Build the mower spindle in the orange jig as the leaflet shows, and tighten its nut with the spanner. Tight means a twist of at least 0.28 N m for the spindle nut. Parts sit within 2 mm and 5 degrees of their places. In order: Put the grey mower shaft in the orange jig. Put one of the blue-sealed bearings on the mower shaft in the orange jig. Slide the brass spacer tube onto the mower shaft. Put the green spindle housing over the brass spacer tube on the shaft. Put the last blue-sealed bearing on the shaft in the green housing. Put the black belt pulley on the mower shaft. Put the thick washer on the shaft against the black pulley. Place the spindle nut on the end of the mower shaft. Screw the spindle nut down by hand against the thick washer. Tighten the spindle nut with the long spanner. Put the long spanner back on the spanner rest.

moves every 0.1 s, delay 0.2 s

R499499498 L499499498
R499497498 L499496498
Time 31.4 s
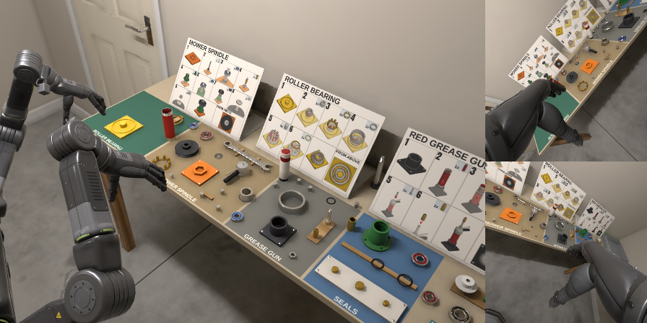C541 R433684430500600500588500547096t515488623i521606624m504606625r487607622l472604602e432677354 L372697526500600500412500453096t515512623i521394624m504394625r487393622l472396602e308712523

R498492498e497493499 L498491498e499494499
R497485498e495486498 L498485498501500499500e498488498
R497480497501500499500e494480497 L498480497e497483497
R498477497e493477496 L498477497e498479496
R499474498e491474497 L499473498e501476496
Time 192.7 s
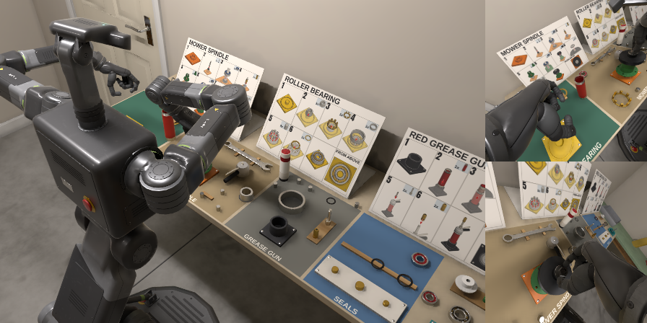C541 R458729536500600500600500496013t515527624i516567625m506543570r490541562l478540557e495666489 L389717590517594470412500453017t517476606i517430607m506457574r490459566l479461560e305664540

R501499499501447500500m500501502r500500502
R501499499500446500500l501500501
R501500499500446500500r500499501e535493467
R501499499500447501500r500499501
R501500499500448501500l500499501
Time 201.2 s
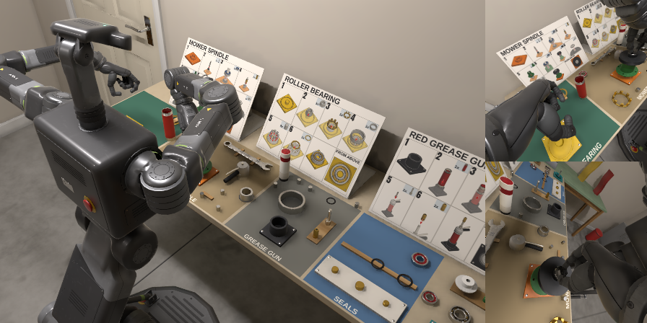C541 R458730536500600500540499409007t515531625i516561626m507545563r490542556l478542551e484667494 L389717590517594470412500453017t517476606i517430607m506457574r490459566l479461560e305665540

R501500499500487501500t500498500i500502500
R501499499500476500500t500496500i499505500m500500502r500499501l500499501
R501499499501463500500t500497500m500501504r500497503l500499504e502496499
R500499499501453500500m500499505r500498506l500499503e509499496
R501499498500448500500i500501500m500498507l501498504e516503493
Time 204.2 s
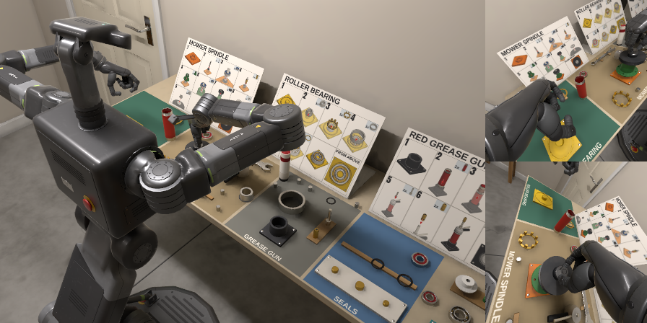C541 R458730535500600499470501595005t515532624i516561626m506544569r491540561l479539555e524662461 L389717590517594470412500453017t517476606i517430607m506457574r490459566l479461560e305664540

R500499500501555499500m500500497r499501498l500501498
R500499500500555499500
R500499499499554499500e462505537
R501499498499555499500t502512497m500501498r500501499l500501499
R501498499500555499500
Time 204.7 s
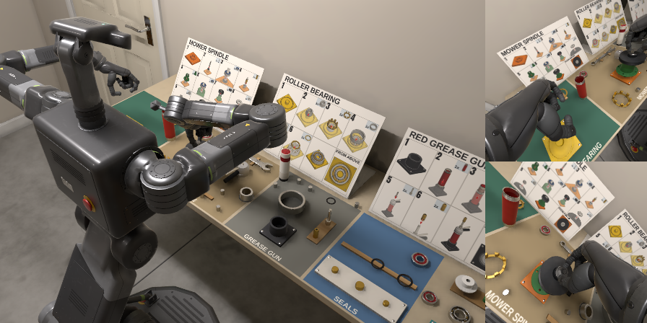C541 R458730536499600501565500576005t514532624i516561626m506544565r490540557l479540552e509670479 L389717590517594470412500453017t517476606i517430607m506457574r490459566l479461560e305664540

R500499498499554500500e463508525
R500499498499554500500r500502499l500501499e466491521
R500498499500554500500e466480519
R501498499500554499500e471482514
R501498499500554500500e475487511
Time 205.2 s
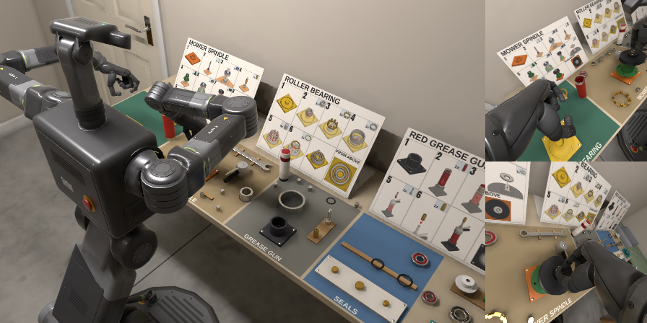C541 R458730536500600500599500486006t515532624i516561626m506545563r490542556l478542551e491669491 L389717590517594470412500453017t517476606i517430607m506457574r490459566l479461560e305664540

R501498499500552500500e482494507
R500498499500545500500
R500499498500534500500t502510497i501490497e494506503
R500498498500519501500t501504499i500496499
Rt500499500i500501500
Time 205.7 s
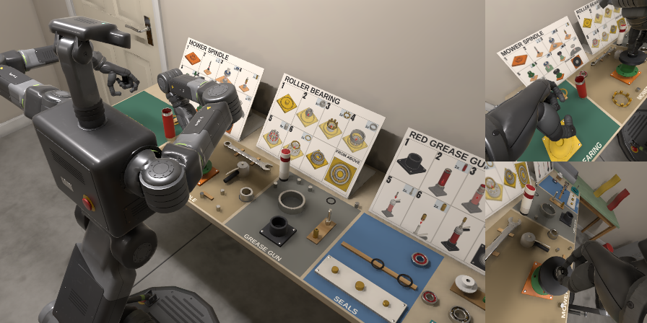C541 R458730536501600500550499414006t515532624i516561625m506545563r490543556l478542551e484667494 L389717590517594470412500453017t517476606i517430607m506457574r490459566l479461560e305664540

R500498499500500500500i500501500
R500499499500498500500t500498500i500502500
R501499498500490500500t500498500i500502500
R501499498500479500500t500495500i500504500m500500501
R501499499500466500500t500496500m500498504r500497503l500499501e502495498
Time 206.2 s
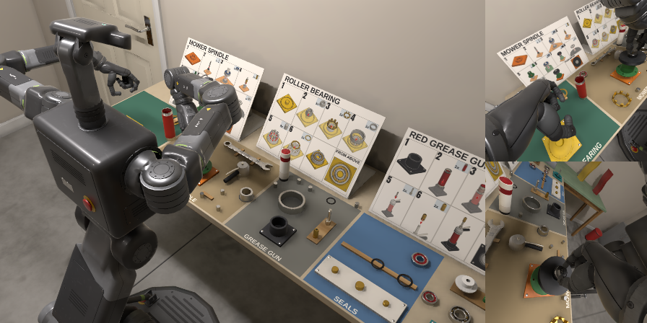C541 R458730536500600499541499409009t515530625i515563626m506545563r490543556l478542551e484667494 L389717590517594470412500453017t517476606i517430607m506457574r490459566l479461560e305664540

R500499499500454500500t500498500m500499507r500498506l501498505e506497497
R500499499500449500500m500500505r500499505l500498504e512501495
R500500499500446500500m500500503r500500503l501498506e518503492
R501500499500446500500m500500502r500500502e523504489
R501498499501446500500m500500502r500500502l501500504e528505485
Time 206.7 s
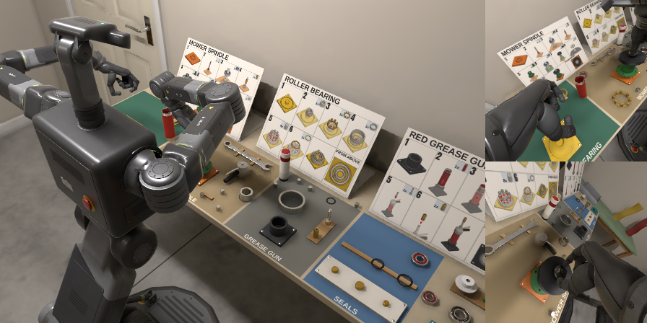C541 R458730536500600499593499463014t515526625i516568626m506544569r490541561l478540555e490666492 L389717590517594470412500453017t517476606i517430607m506457574r490459566l479461560e305664540

R501499498500447500500m500500502r500500502l500500502e532511481
R500500498500447500500m500500502r500500502e533514478
R501500499500447500500m500500502r500500502e537510472
R501499500501447500500m500500502r500500502
R501498500501447501500m500500502
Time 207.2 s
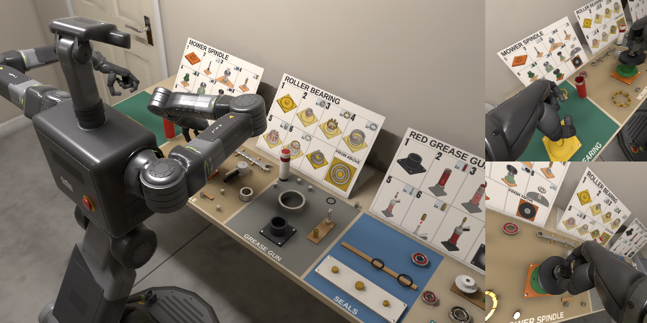C541 R458730535500600500582500557014t515526625i516568626m506543572r490540564l479539559e508671480 L389717590517594470412500453017t517476606i517430607m506457574r490459566l479461560e305664540

R501500499500447501500
R501499499500448500500
R501499499500450500500t500501500i499498500m500501501
R501499500500457501500t500506500i500494500
R502499500500467502500i500493500
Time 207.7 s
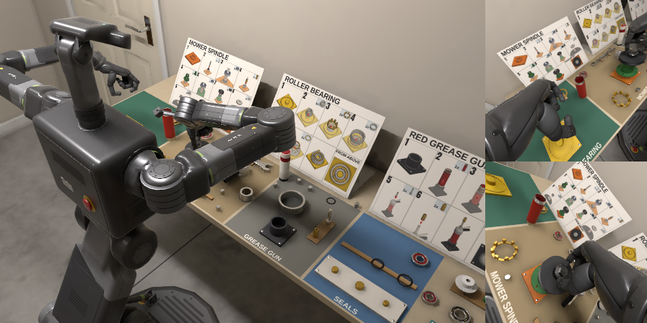C541 R458730535501600500499500600014t515526625i516568626m506543574r490540566l479539559e523666463 L389717590517594470412501453017t517476606i517430607m506457574r490459566l479461560e305664540

R502499500500479501500t500506500i500493500
R501499500500491501500t500505500i500498499
R501499499500497501500t500502500i500495499
Rt501506498i502491497m500500499
Rt501510496i502487496m500500497r500500497l501500498
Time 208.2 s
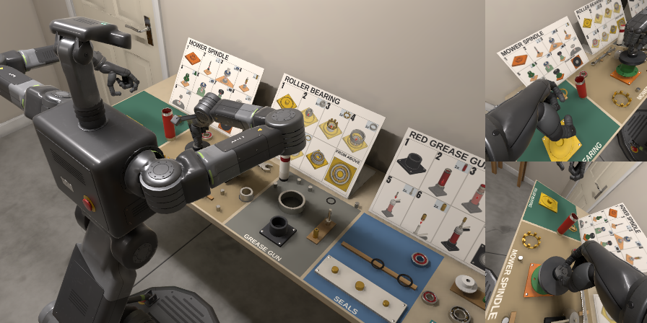C541 R458730535500600500457500590007t515532625i515563626m506544575r490540566l479539559e525664460 L389717590517594470412500453017t517476606i517430607m506457574r490459566l479461560e305664540

Rt501512496i502485496
Rm500500497l501501497
R501499499500508500500i502487496m500500497r500500497l501500497
R501499499500519500500m500500497
R500500499500532500500m500500497r500500497l500500498e495513510
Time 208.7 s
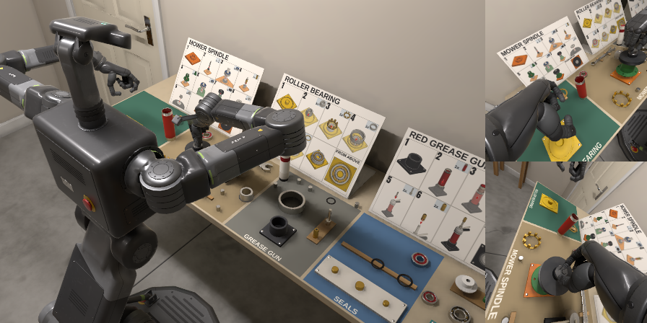C541 R458730536499600500457499590006t515532624i515561626m506544572r491540563l479539557e525664460 L389717590517594470412500453017t517476606i517430607m506457574r490459566l479461560e305664540

R500500499500544499500m500500497r499500497l500500498
R500499499500552500500
R500499499500555500500m500500497r500501497l500501498
R500499499500557500500
R500499499499557499500
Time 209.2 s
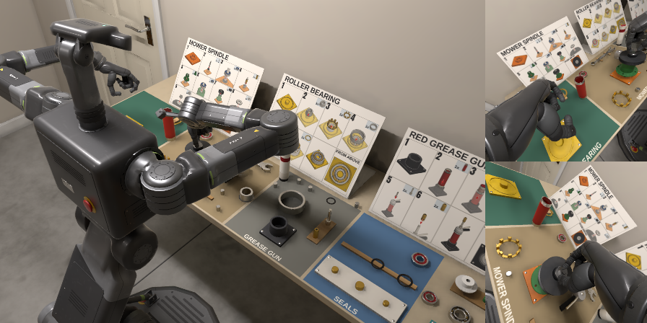C541 R458730536499600501528500596006t515532624i515561626m507544567r490540559l479539553e517670471 L389717590517594470412500453017t517476606i517430607m506457574r490459566l479461560e305665540

R500499499499557499500m500500497r499501499l500501499
R500499499499556499500
R500499498499556499500e461499526
R500499498499556499500m500501499r500501499l500501499e462481523
R500499499499557499500e463474520
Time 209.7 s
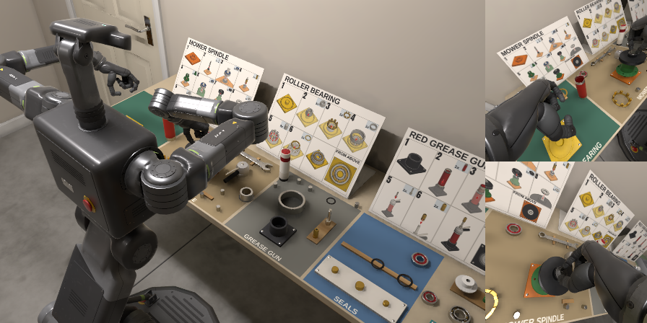C541 R458730536500600501594500535006t515532624i515561626m507544563r490542557l478541552e502675485 L389717590517594470412500453017t517476606i517430607m506457574r490459566l479461560e305665540

R500499499500556500500e470480514
R500498499500550500500e478491509
R501498499500539500500e485497506
R500499499500525501500
R500498499500511500500
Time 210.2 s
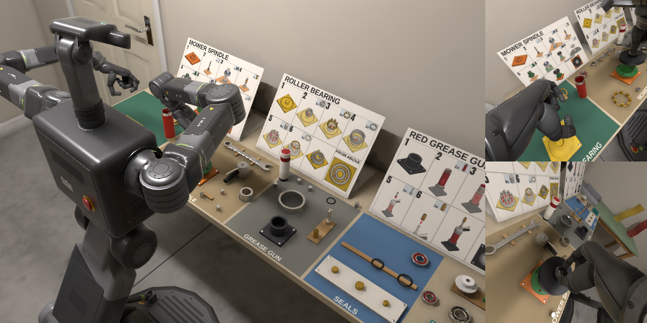C541 R458730536501600499575499434006t515532624i515561626m507545562r490542556l478542551e485666494 L389717590517594470412500453017t517476606i517430607m506457574r490459566l479461560e305664540

R500498498
hold
hold
hold
hold
hold
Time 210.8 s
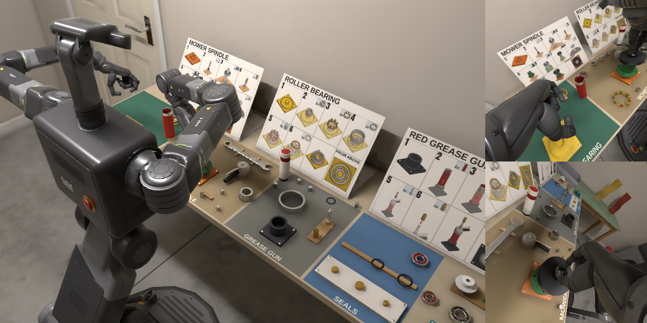C541 R458730536501600499564499423006t515532624i515561626m507545562r490542556l478542551e484667494 L389717590517594470412500453017t517476606i517430607m506457574r490459566l479461560e305664540

hold
R500498499501503501500e498498501
R500498499501507500500e497498501
R500498498500512500500 Le501498501
R500498498500515500500
R500498499500517500500
R500498499500517500500
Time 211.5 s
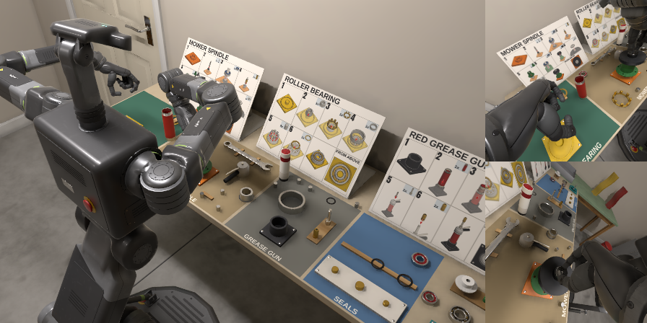C541 R458730536501600500557499418006t515532624i515561626m507545562r490542556l478542551e484666494 L389717590516594470412500453017t517476606i517430607m506457574r490459566l479461560e305665540

R500498499500517500500e497501501
R501498498500516501500
R501498498500516500500
R500498498500517500500
R500498499500517500500t504512496r500501500
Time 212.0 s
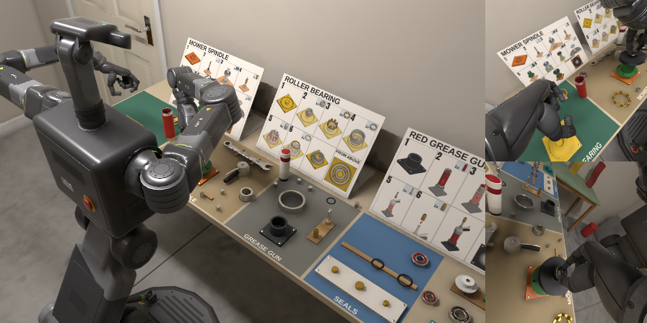C541 R458730536500600499526499403006t514532624i515561626m507545562r490542556l478542551e484668494 L389717590517594470412500453017t517476606i517430607m506457574r490459566l479461560e305664540

R501498499501516500500
R500498498501512500500
R500498498500508501500
R500498499500506501500
R500499499500498499500
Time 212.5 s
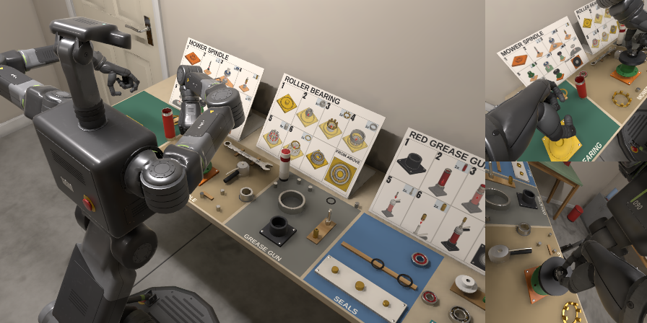C541 R458730536501600499500499400007t514531624i516561626m507545562r490543556l478542551e487670493 L389717590517594470412500453017t517476606i517430607m506457574r490459566l479461560e305664540

R500499498
hold
hold
hold
R500498499501498501500t502508498i501493498
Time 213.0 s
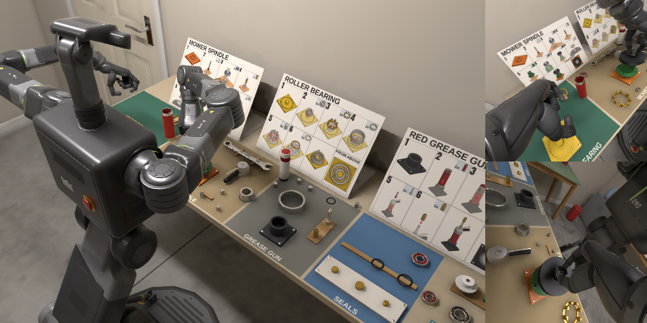C541 R458730536501600499501499400007t515531624i516561626m507545562r490543556l478542551e486670493 L389717590517594470412500453017t517476606i517430607m506457574r490459566l479461560e305664540

R500498499501496502500t500501500i500499500
R500498498501495501500t500499500i500501500
R500498498501493500500
R500498499500486500500
R501498499500478500500t500499500i500501500
R500498499500467500500t500494500i500507500m500500502r500499501l500499501
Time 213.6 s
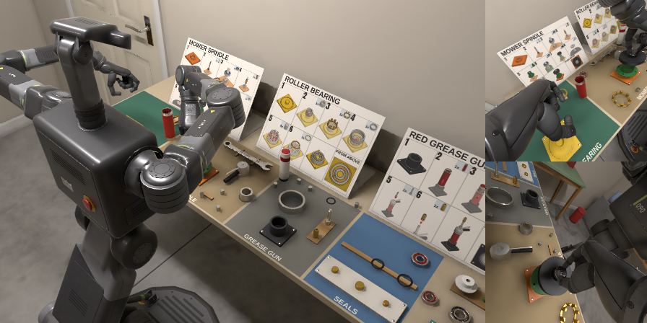C541 R458730536500600501511501401009t515530624i515562626m507545562r490543556l478542551e486669494 L389717590517594470412500453017t517476606i517430607m506457574r490459566l479461560e305664540

R501498498500457500500t500488500i500514499m500497504r500500503
R501498498500453500500t500485500i499517499m500499504r500499504l501498505e501493499
R501498499500452500500t500490500i499511500m500498508r500500505l501499503e506498497
R500498499500451500500i500505500m500500506r500498506l501499506e511501495
R500498499500452500500m499500506r500499503e515499493 Le500498500
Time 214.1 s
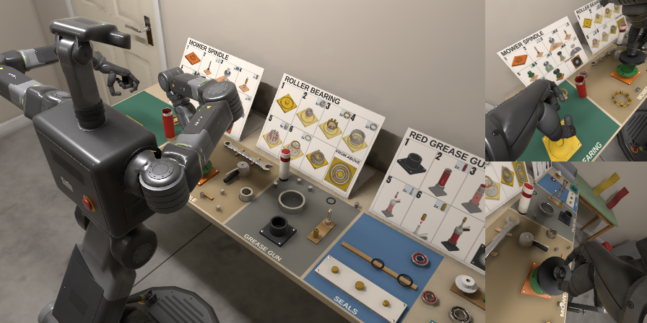C541 R458729535499600500573501432028t515517624i515577625m507544566r490542559l478540554e487665493 L389717590517594470412500453017t517476606i517430607m506457574r490459566l479461560e305664540

R500498499500452500500r500500502l500499504e520503490
R501497499500452500500m500500502r500500502l500500502e523502488
R501498499500452500500e526504485
R501498499500454500500e527505483
R500497499501462500500r500499501
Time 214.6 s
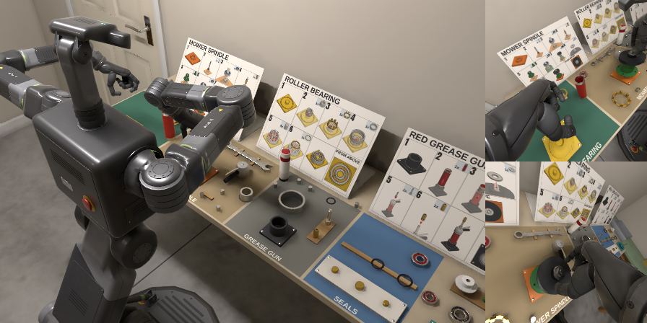C541 R458728535500600499599501515032t515515624i515580625m506543574r490541565l478539559e498666487 L389717590517594470412500453017t517476606i517430607m506457574r490459566l479461560e305664540

R500499498500471500500
R501493499500478500500
R501487500500482500500
R501486499501487501500
R500490499500493501500
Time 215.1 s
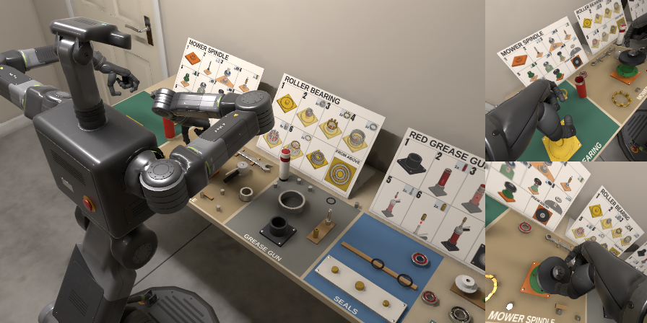C541 R458726535500600499574500567032t515515624i515580625m507543574r490540566l479539559e508662479 L389717590517594470412500453017t517476606i517430607m506457574r490459566l479461560e305664540

R501494499500497500500
hold
hold
hold
hold
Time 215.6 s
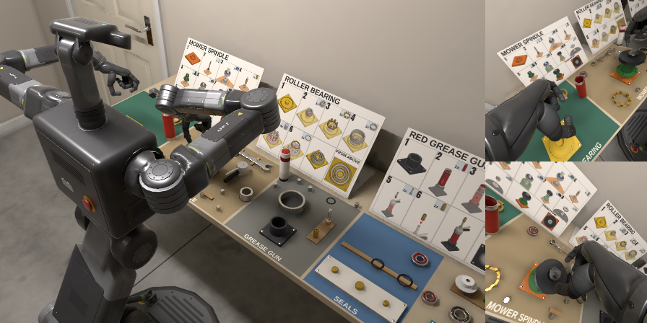C541 R458723535500600499567500574032t515515624i515580625m507543574r490540566l479539559e510661478 L389717590517594470412500453017t517476606i517430607m506457574r490459566l479461560e305664540

R501500499
hold
R501500499
R501500499
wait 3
Lt501502504i499496506m500500504
Lt501511514i500485515m499496521
Lt501522518i502472517m498475543
Lt496531512i505469509m499452544
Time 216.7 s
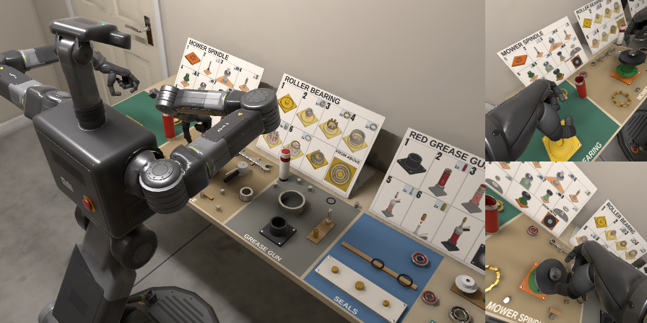C541 R458723535500600499567500574032t515515624i515580625m507543574r490540566l479539559e510661478 L389717590517594470412500453023t517479611i516424615m506457581r490459566l479461560e305664540

Lt499524505i506484503m501443529
Lt499515499i505496500
Lt500506499i503498500m501481501
Lm501493499
hold
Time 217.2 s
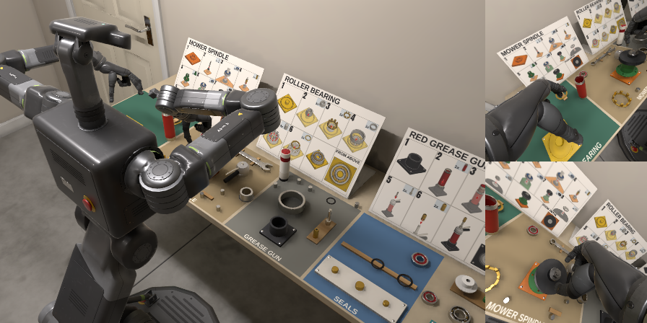C541 R458723535500600499567500574032t515515624i515580625m507543574r490540566l479539559e510661478 L389717590517594470412500453096t516511624i523398625m506398626r490459566l479461560e305664540

Rt500497500i500502500 L501499499t500498501i500501500m500502500
R504499497t500492500i500508500 L504499498t500492501i500507500m500508500
R508499494501499501500t500487500i500513500 L509500496501499500500t500488501i500511500m500512500
R515498490501499502500t500483500i500516500 L517502494501499501500t500487501m500512500
R522498485501499502500t500482499i500514500 L524503492502498502500i501509499m500512500
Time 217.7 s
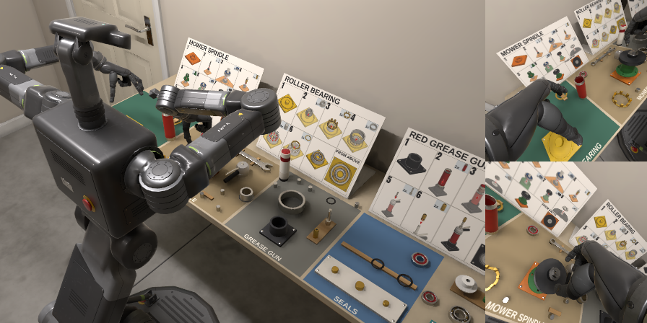C541 R459723535500600500567500574039t515510625i515584625m507543574r490540566l479539559e510661477 L390717590517594470412501452092t515508624i523402626m506400625r490459566l479461560e305664540

R530497479502498503500t500486498i500512498 L533504489502497502500i500512500m500512500
R536497475503498504500t500493499 L540505487503497502500t500498498i500513500m500512500
R542496471503497504500i500504499 L546507485504496502500t500493499i500513500m500512500
R545496468503497505500 L550508483504496503500t500490500i500512500m500512500
R547495467504497505500 L552508482504495503500t500489500i500505500m500505500
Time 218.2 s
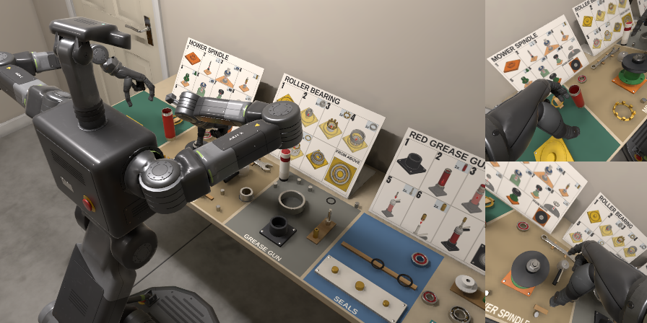C541 R476722524494600504564501577070t515489623i515605624m507543574r490540566l479539559e526661456 L408721584515596475415500448058t515494625i523421625m506420625r490459566l479461560e311668548

R547496467504497505500 L551508483504495503500t500489500i500505500m500505500
R546496466504497505500 L551508484504495502500t500490500m500503500
R545496464503497505500 L552508484504495502500t500499500r500500499e548521528
R542495462503497505500 L551508483504495503500t500495499i500505499m500505499r500500497l500500498
R540495460504497505500 L552508483504496503500t500497500i500501500m500501500r500501500l500501500
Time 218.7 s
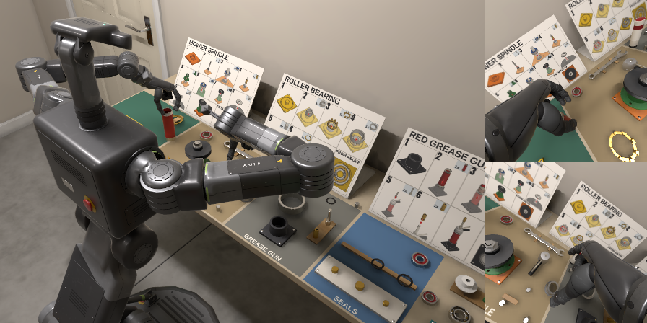C541 R500720506485598510559501580070t515489623i515605624m507543574r490540566l479539559e536664415 L435726576511598483419499441035t515480625i524430625m506429625r490459566l479461560e331680563

R536495457504497504500 L552509482504496503500m500501500l500501500
R532496454503497504500 L552508483504495503500t500499500m500498500r500500501l500500501
R527496455503498504500 L551508483504495503500t500499500i500499500m500499500
R523496457503498504500 L550510484504496502500i500499500
R518497462502498504500 L548514484504496502500e559510498
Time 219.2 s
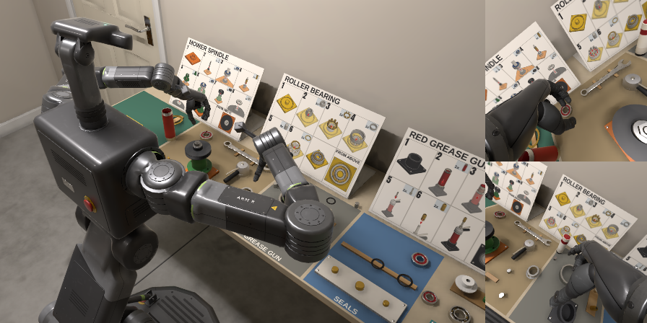C541 R518718484476596515555500583070t515489623i515605624m507543574r490540566l479539559e526669377 L463731567507599490425498434031t515477624i524431625m506430625r490460566l479461559e363691572

R513498468502498503500 L546517485504496502500
R508498478 L544521487503496502500
R505498485501499501500 L541526487503496502500
R503498492 L537530489503497502500
R501499496 L532530490503497502500
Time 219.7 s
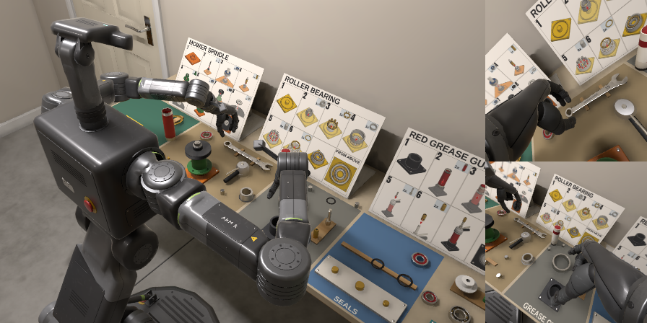C541 R524717469471594518553500585070t515489623i515605624m507543574r490540566l479539559e514671361 L488741559503600496430499429031t515476624i524430625m506430625r490460566l479461560e393697567

L525528492502498501500
R499499500 L520524494502498500500e523508486
L514518496
L509512497501499500500
L504507499
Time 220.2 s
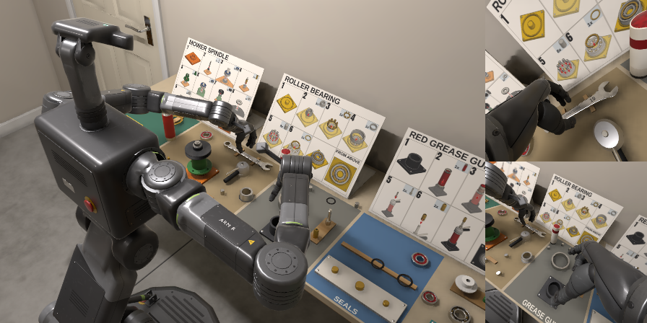C541 R525717467471594518553500585070t515489623i515605624m507543574r490540566l479539559e513671360 L501755555500600500433500426031t515476624i524430625m506430625r490460566l479461560e407703559

L501503500
hold
hold
hold
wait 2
R497499501 L497498500
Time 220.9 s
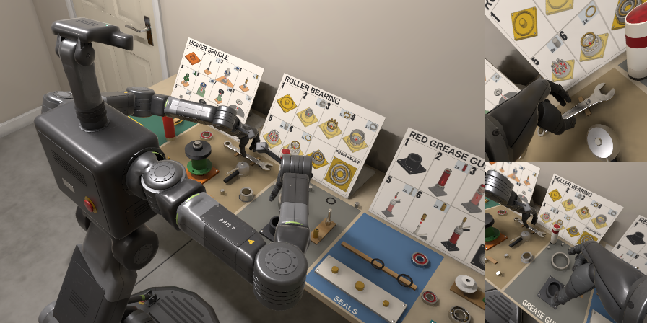C541 R525717467471594518553500585070t515489623i515605624m507543574r490540566l479539559e513671360 L503757555500600500433500426031t515476624i524430625m506430625r490460566l479461560e409704558

L496498500
R497498501
hold
hold
hold
L499500500
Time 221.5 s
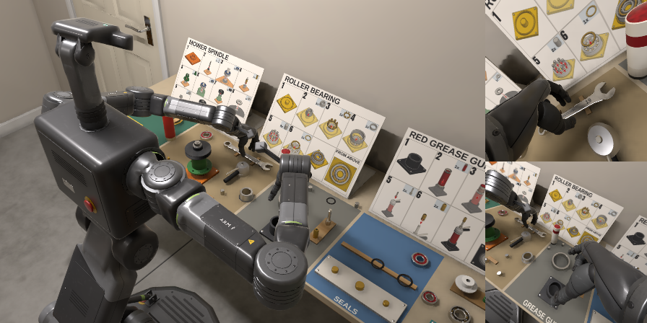C541 R525717468471594518553500585070t515489623i515605624m507543574r490540566l479539559e513671360 L502757555500600500433500426031t515476624i524430625m506430625r490460566l479461560e408704558

L499501500
L500503501
L500504501
L500504501
L500504501
L500504501
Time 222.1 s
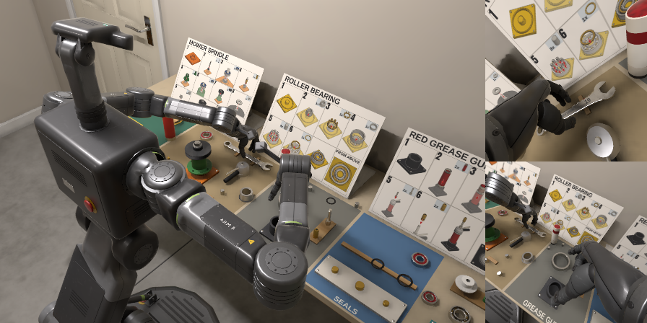C541 R525717468471594518553500585070t515489623i515605624m507543574r490540566l479539559e513671360 L502759555500600500433500426031t515476624i524430625m506430625r490460566l479461560e409704557

L500505501
L499505501
L499505500
L499504500499500500500
L499504500
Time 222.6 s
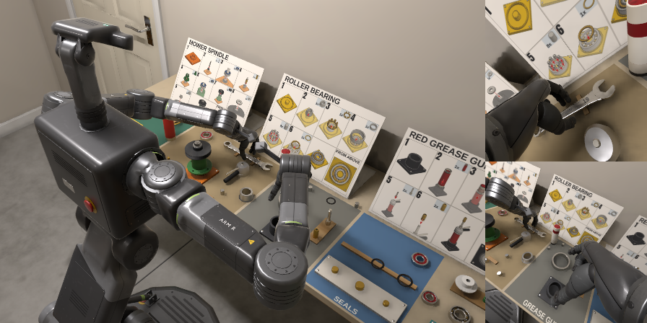C541 R525717468471594518553500585070t515489623i515605624m507543574r490540566l479539559e513671360 L503762556500600500433500426031t515476624i524430625m506430625r490460566l479461560e409706557

L499504500
L499504500
L499503500
L499502501
L499499500
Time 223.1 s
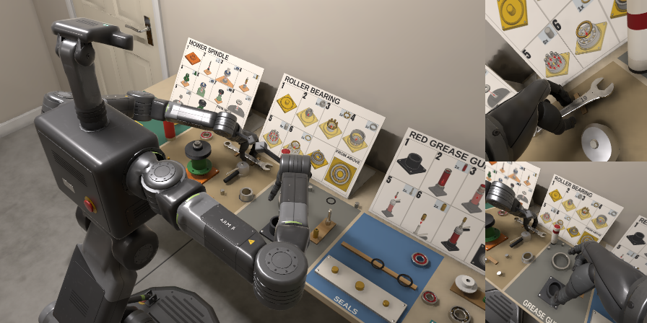C541 R525717468471594518553500585070t515489623i515605624m507543574r490540566l479539559e513671360 L503764556500600500433500426031t515476624i524430625m506430625r490460566l479461560e409707556

hold
hold
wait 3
L498498501501498500500
L498497502501497500500t500497500i500502500m500502500
Lt500495500i500504500m500505500
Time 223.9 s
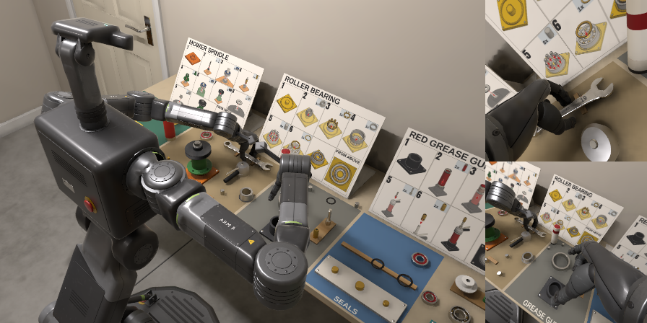C541 R525717468471594518553500585070t515489623i515605624m507543574r490540566l479539559e513671360 L503764555500600500433499426031t515476624i524430625m506430625r490460566l479461560e409707556

L499498501t500495500i500504500
Lt500495500i500504500m500505500
Lt500496500i500504500m500505500
L499499500500501499500t500496500i500504500m500505500
Lt500496500i500505500m500499500
